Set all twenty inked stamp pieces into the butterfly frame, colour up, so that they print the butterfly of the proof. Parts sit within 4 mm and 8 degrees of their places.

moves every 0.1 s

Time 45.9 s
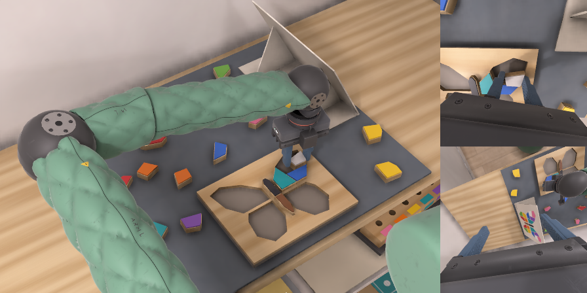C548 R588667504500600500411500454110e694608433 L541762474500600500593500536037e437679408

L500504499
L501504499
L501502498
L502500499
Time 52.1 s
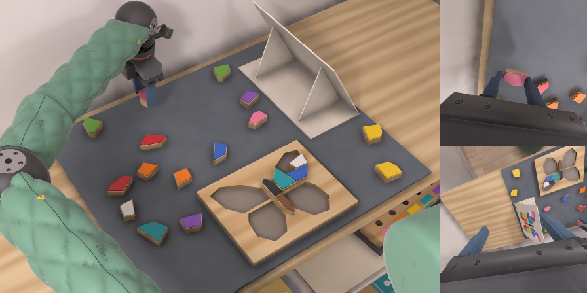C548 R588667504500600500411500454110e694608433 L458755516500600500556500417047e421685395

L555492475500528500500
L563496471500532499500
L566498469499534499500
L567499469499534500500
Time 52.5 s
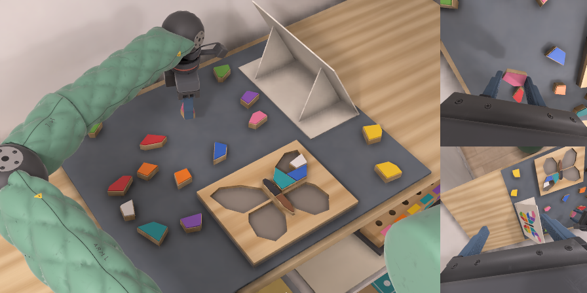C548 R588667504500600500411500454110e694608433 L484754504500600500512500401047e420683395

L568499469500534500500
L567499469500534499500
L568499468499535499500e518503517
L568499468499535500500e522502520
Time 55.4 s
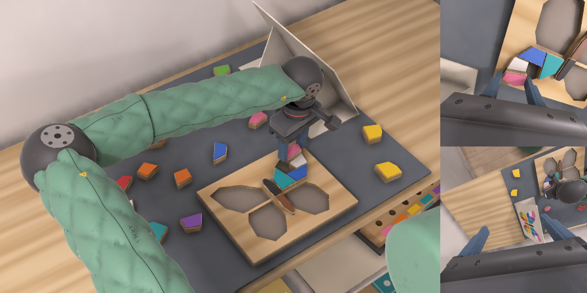C548 R588667504500600500411500454110e693608433 L539761479500600500425500434047e436686408

L500504498
L500504499
L500504500
L500503500
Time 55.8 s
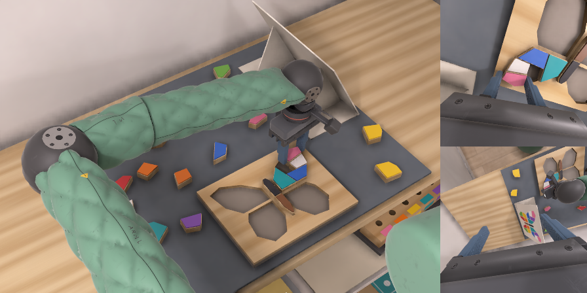C548 R588667504500600500411500454110e694608433 L539764479500600500425500434047e436687409

L500501500
L500500500
L500499500
hold
hold
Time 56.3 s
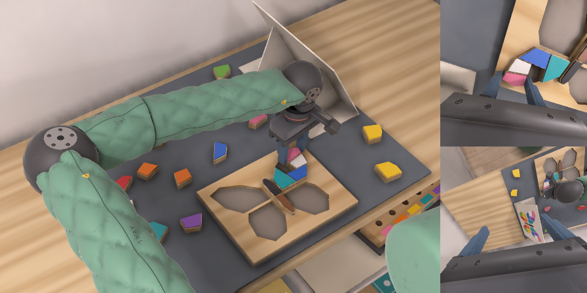C548 R588667504500600500411500454110e693608433 L539764479500600500425500434047e437688409

L500498499500500500510
L500498499500500500505
hold
hold
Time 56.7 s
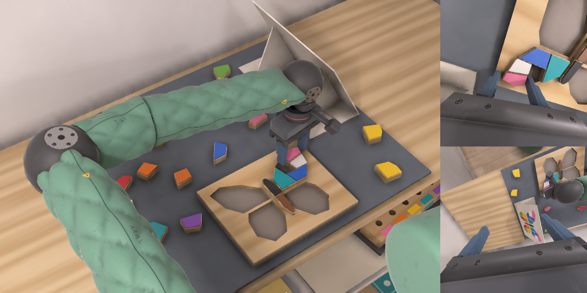C548 R588667504500600500411500454110e694608433 L539764480500600500425500434052e437688409

hold
hold
L500496499
L500492499
L497486498500499500500
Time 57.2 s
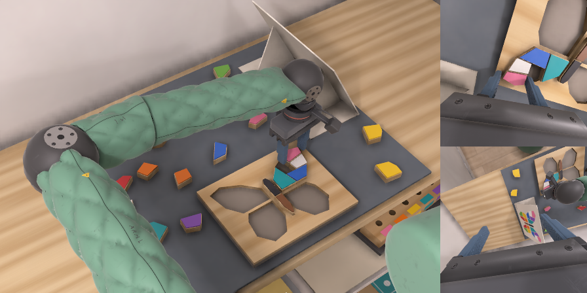C548 R588667504500600500411500454110e693608433 L539763480500600500425500434052e437687409

L492481497500498500500
L480482494500495500500
L463486491500490500500
L446492488501486500500
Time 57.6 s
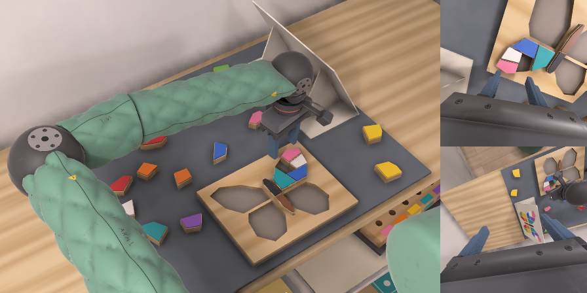C548 R588667504500600500411500454110e693608433 L531757478500600500430499429052e430684404

L433495486501483500500
L429498484500481500500e458501458
L426499483499480500500e460499455
L426499484500481500500e463500454
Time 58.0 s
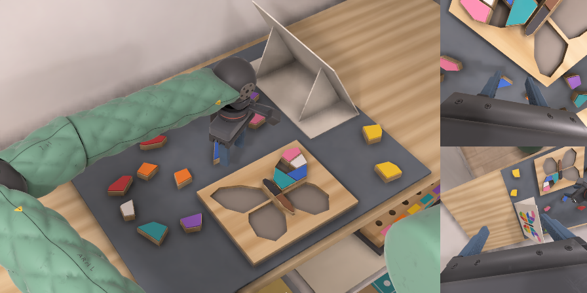C548 R588667504500600500411500454110e694608433 L502756472500600500452500413052e412682385

L427500484500481500500e466504454
L428497484500481500500
L426499483500480500500
L429501484500481500500
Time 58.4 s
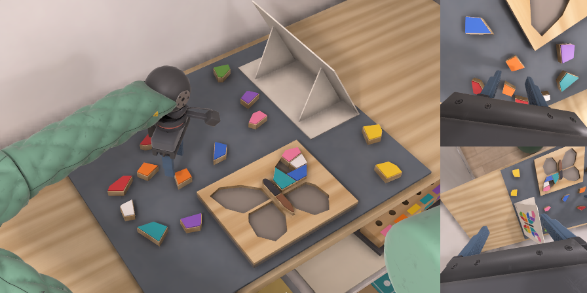C548 R588667504500600500411500454110e694608433 L471756466500600500478500402052e397683364

L434502486500483500500e482505464
L446505488500486501500e488504474
L464508492500490501500e493506485
L480509495500495500500e497508494
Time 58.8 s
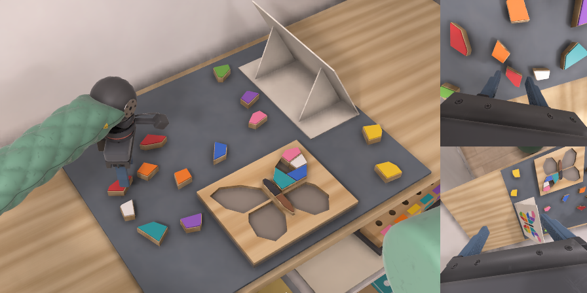C548 R588667504500600500411500454110e694608433 L448759461500600500499500400052e390685350

L492507497500498500500e500506501
L498505498
hold
hold
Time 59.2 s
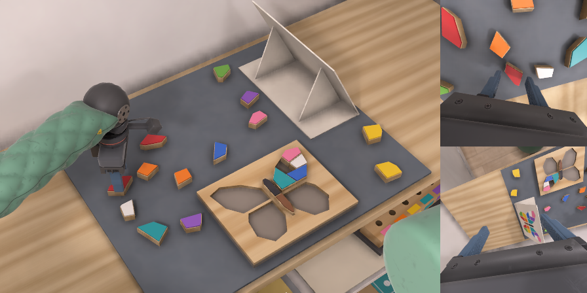C548 R588667504500600500411500454110e694608433 L446761461500600500500500400052e390686349

hold
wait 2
L501498500
hold
hold
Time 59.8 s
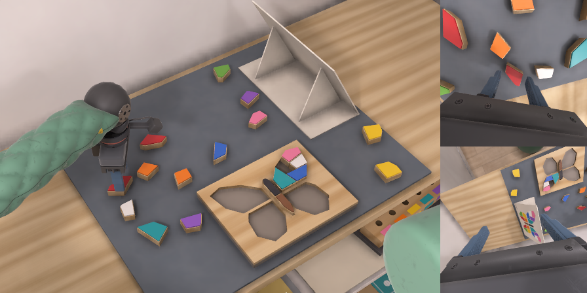C548 R588667504500600500411500454110e694608433 L446761461500600500500500400052e390686349

hold
L499505498
L499511498
L499513498
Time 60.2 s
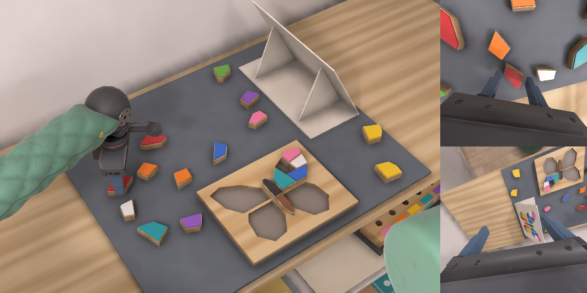C548 R588667504500600500411500454110e694608433 L446764461500600500500500400052e390687349

L500510499
L500507498
L500504498500500500487
hold
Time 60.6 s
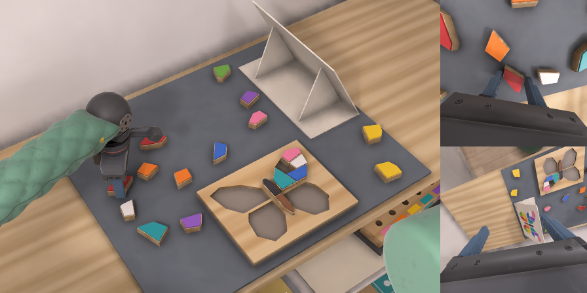C548 R588667504500600500411500454110e694608433 L446767461500600500500500400042e390689350

hold
hold
L500498499
L500491499500500500496
L500482499
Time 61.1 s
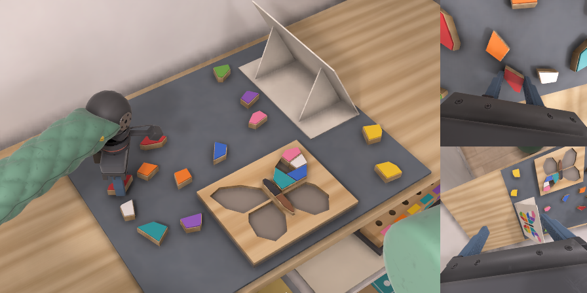C548 R588667504500600500411500454110e694608433 L446765461500600500500500400041e390688350

L504473498500503500500
L511470495500509500500
L524474491500520500500e503489506
L539483486500532500500e505492511
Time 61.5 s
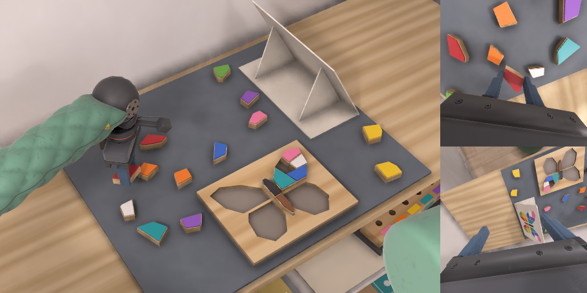C548 R588667504500600500411500454110e694608433 L453755459500600500480500402041e390683349

L552492482500542500500e507496516
L559496480500549500500
L564499478499553500500
L562499478499552500500
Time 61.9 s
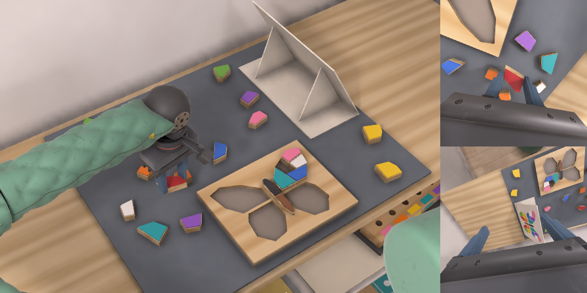C548 R588667504500600500411500454110e694609433 L478754450499600500421499439041e393682356

L563499478499552499500e515501531
L562498478500552499500e518499533
L563498478500553499500e521500536
L562499478500551500500e523503538
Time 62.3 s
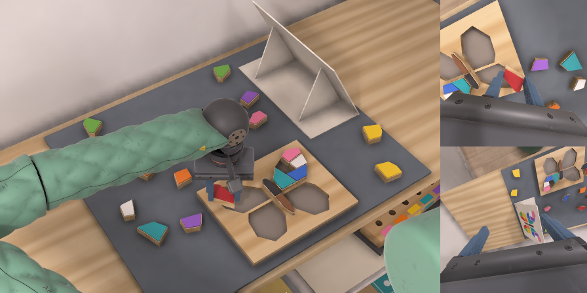C548 R588667504500600500411500454110e694609433 L504754441500600500401500511041e400681369

L561499479500550500500e526503540
L557499480500547500500e526502538
L545502484500538499500
L531504489500527499500
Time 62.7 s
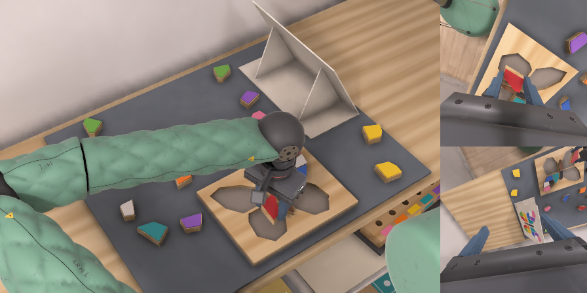C548 R588667504500600500411500454110e694609433 L526755434500600500425500566041e411681384

L516506493500514499500
L506508496500506500500
L500508498500501500500
L499506499
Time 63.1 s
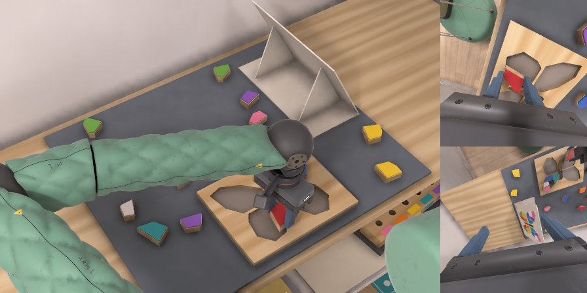C548 R588667504500600500411500454110e693608433 L529758433500600500431500573041e413684387

L500503499
L500500499
hold
hold
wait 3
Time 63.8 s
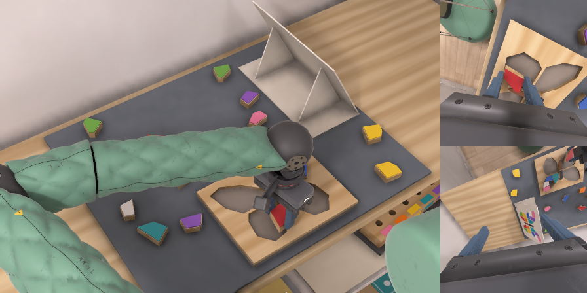C548 R588667504500600500411500454110e694609433 L529759433500600500431500573041e413684388

L499499499
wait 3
L500499498
L500501498
L500502498
L500503499
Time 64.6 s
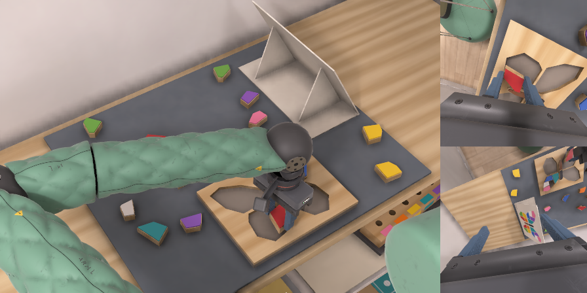C548 R588667504500600500411500454110e694609433 L529760433500600500431500573041e413685387

L500503499
L499504499
L499504499
L500504499
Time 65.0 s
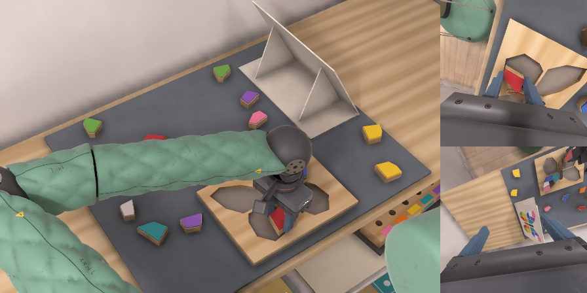C548 R588667504500600500411500454110e694609433 L529762433500600500431500573041e413686388

L501504498
L501504498
L501503499
L502502499
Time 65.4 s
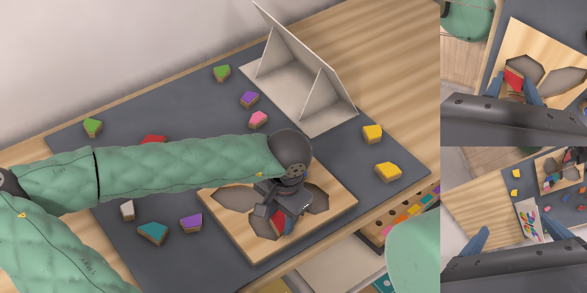C548 R588667504500600500411500454110e694609433 L529764433500600500431500573041e414688388

hold
hold
hold
L500499498500500500510
L500499498500500500505
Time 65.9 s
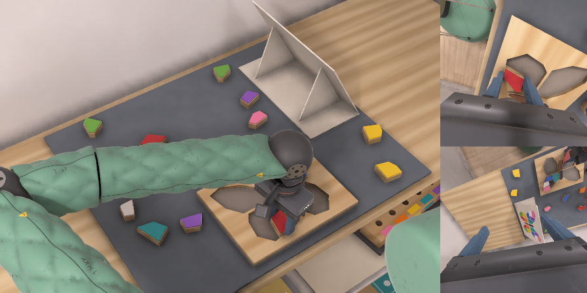C548 R588667504500600500411500454110e694609433 L530764433500600500431500573041e414688389

hold
hold
hold
hold
L500498499
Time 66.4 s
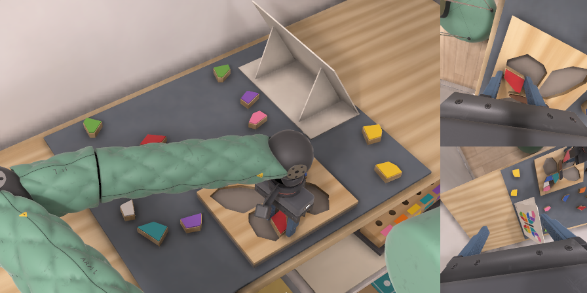C548 R588667504500600500411500454110e694609433 L530764433500600500431500573046e414688389

L500494499
L499489500
L495483502500498500500
L490481505500494500507
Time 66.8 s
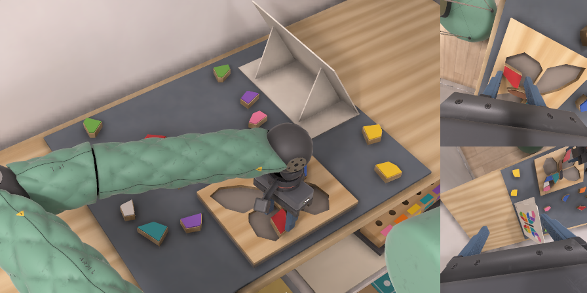C548 R588667504500600500411500454110e694609433 L528760434500600500430500571046e414686388

L476484514500486500500e490492487
L461490524500478500500e483495479
L448495533500472500500e480501475
L441498538500467500500e483504477
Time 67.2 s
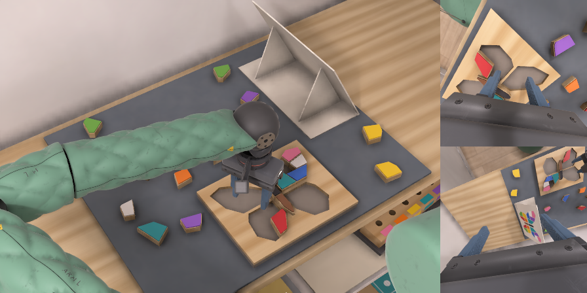C548 R588667504500600500411500454110e693608433 L512756445500600499410500544053e407683380

L437498541501465500500e484504478
L437499541501465500500e488503482
L436499541501464500500
L436499541500464501500
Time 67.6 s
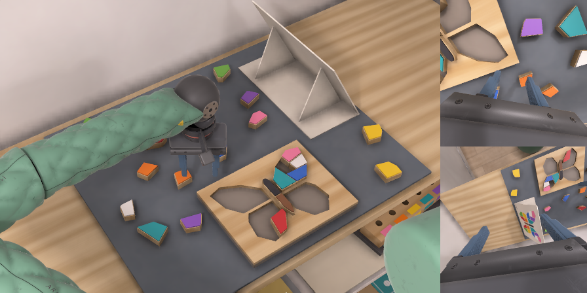C548 R588667504500600500411500454110e694609433 L485756463501600500400501494053e401684371

L437498541500465501500
L438499540500465500500e501503502
L437499540501465500500
L437498540501465501500
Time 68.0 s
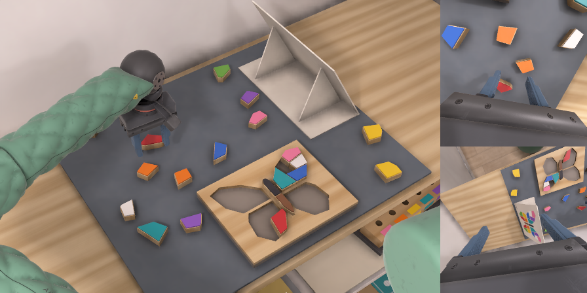C548 R588667504500600500411500454110e694609433 L459756481501600499416500446053e400684369

L437498541501465501500
L440499540501466501500
L441501538501467501500e513506521
L448504534500471501500e516507524
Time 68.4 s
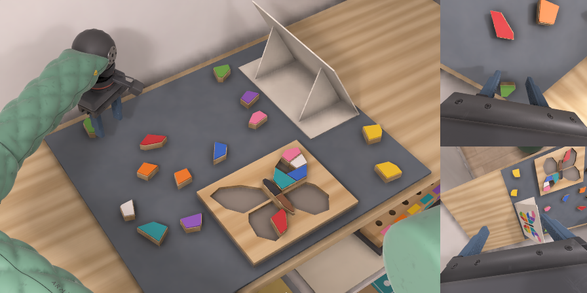C548 R588667504500600500411500454110e694609433 L434757497501600499451500413053e403686374

L461506525500478501500e515509522
L477509515501486501500e512511519
L490507507501494501500
L498505501501498500500
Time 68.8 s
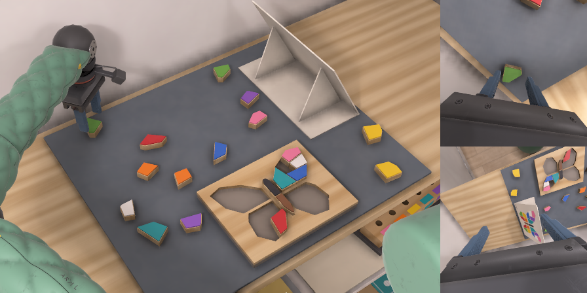C548 R588667504500600500411500454110e694609433 L425761503500600499467499405053e406688378

L501503499
hold
hold
L500498499
hold
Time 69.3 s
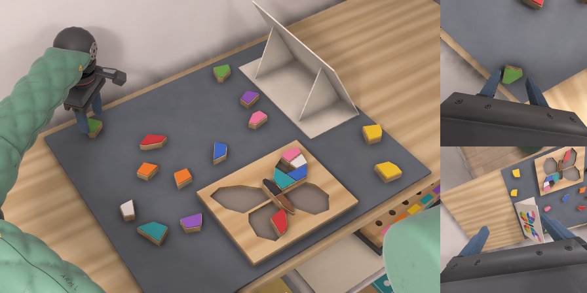C548 R588667504500600500411500454110e694609433 L425761503500600500468500405053e406689378

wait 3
L500498499
hold
hold
L500504499
L500510499
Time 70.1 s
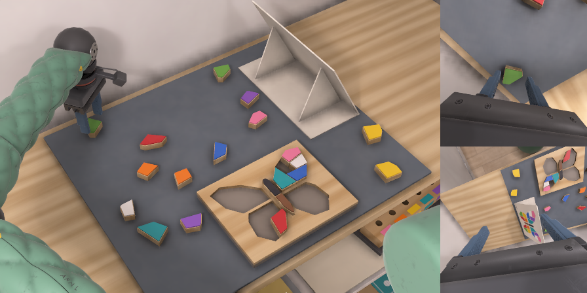C548 R588667504500600500411500454110e694609433 L425762503500600500468500405053e406689379

L500512499
L500510499
L500507498
L499504498500500500487
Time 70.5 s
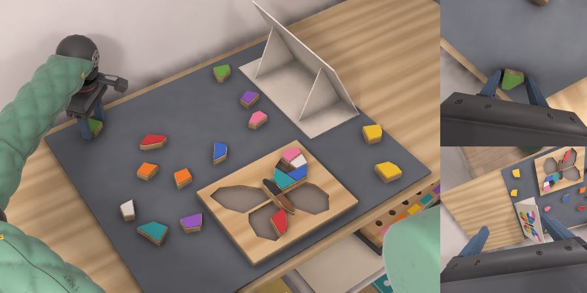C548 R588667504500600500411500454110e694609433 L425767504500600500468500405053e406691379

hold
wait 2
L500499499500500500496
hold
L500497499
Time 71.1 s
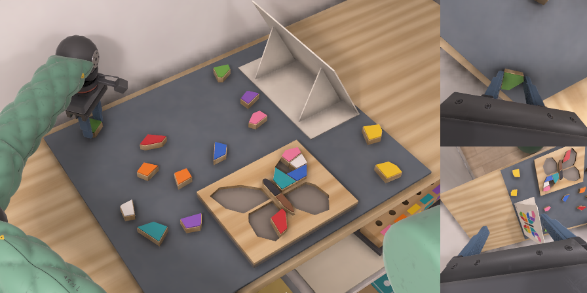C548 R588667504500600500411500454110e694609433 L425767504500600500468500405042e406692379

L500491498
L500482498
L503473496
L510469492500498500500
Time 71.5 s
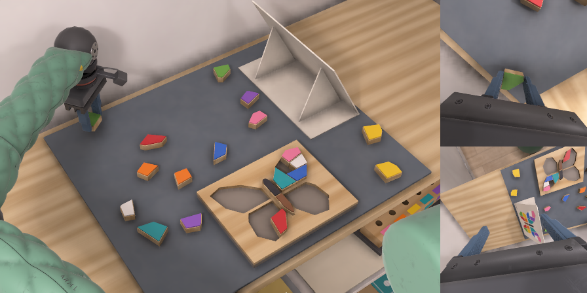C548 R588667504500600500411500454110e694609433 L426760503500600500468500405042e406689378

L522474482500495500500
L535483472500492500500
L546492463500490500500e492493487
L554496459500488500500e493494488
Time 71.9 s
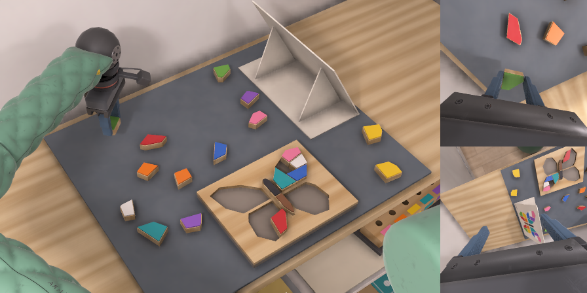C548 R588667504500600500411500454110e694609433 L442754491499600500479500402042e402684372

L558498456500487499500e494497490
L559500455499487499500e496500493
L558499455499488499500e498498496
L557500456499488499500
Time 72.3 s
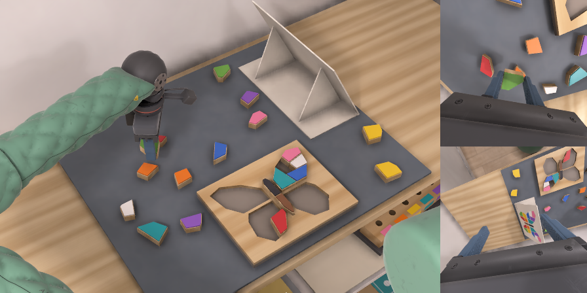C548 R588667504500600500411500454110e694609433 L466754473499600500497500400042e399681367

L558499456500487499500
L559500455500487499500
L557499456500488500500e506498510
L558500455499488500500e508497514
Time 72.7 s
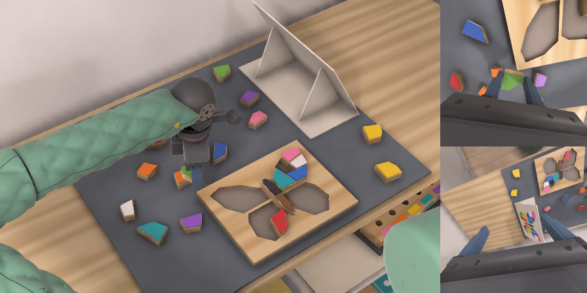C548 R588667504500600500411500454110e694609433 L490754455499600501516501401042e399679367

L559499455499487499500e510498517
L558499455499487499500e514499521
L555499457500488500500e515499523
L553499459500488500500e518500526
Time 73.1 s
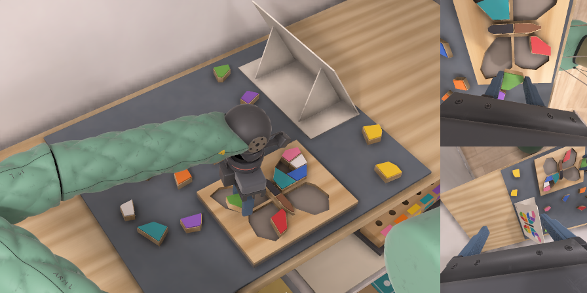C548 R588667504500600500411500454110e694609433 L513754436499600500533501406042e404677375

L543501467500491499500e516503523
L529505477500494499500e512506517
L515507487
L506509494
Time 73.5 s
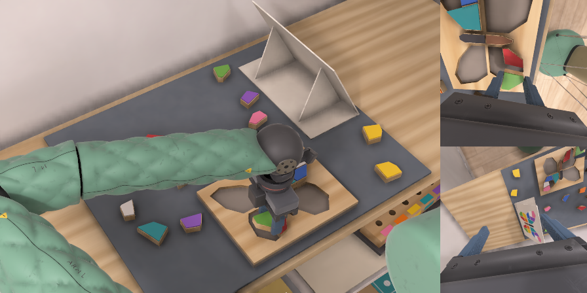C548 R588667504500600500411500454110e693609433 L524756428500600500540500409042e409678382

L501508498
L500506499500499500500
hold
L500500499500500500500
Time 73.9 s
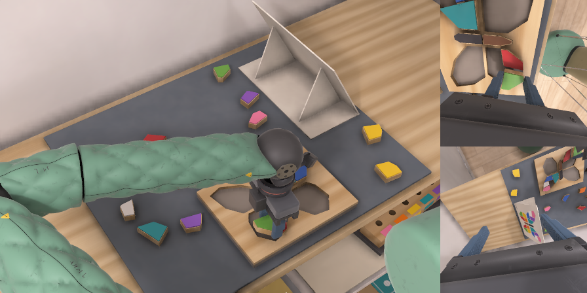C548 R588667504500600500411500454110e694609433 L524759428500600500541500409042e410680382

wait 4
L499499499
hold
hold
hold
L499499499
L499501499
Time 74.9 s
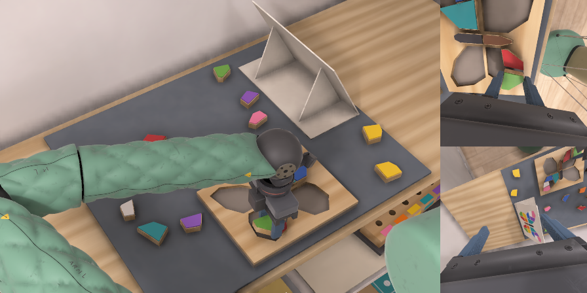C548 R588667504500600500411500454110e694609433 L524759429500600500541500409042e410680382

L500502499
L500503499
L500503499
L501504499
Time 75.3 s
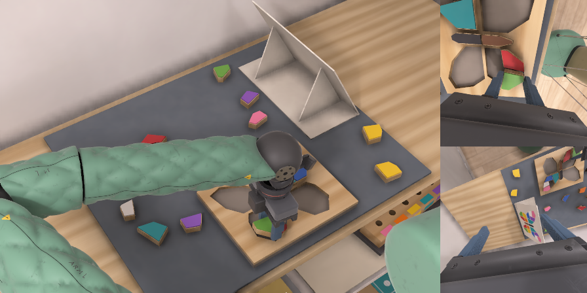C548 R588667504500600500411500454110e694609433 L524761429500600500541500409042e410681383

L502504499
L501504499
L500504499
L500504498
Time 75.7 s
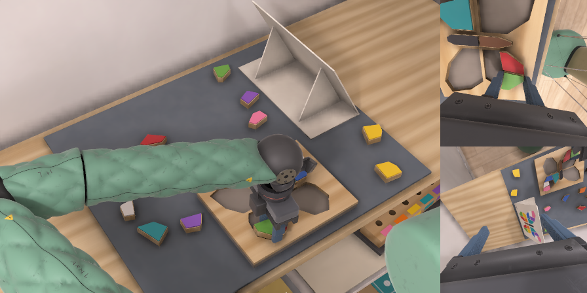C548 R588667504500600500411500454110e694609433 L524763429500600500541500409042e410682383

L500504497
L500502497
L500500497
hold
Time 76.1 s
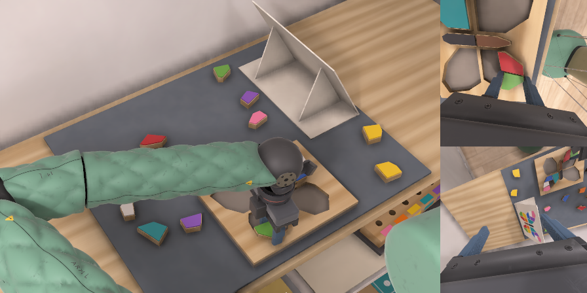C548 R588667504500600500411500454110e694609433 L525764428500600500541500409042e410683383

hold
hold
L499499498500501500510
L499499498500501500505
L500499498500500500500
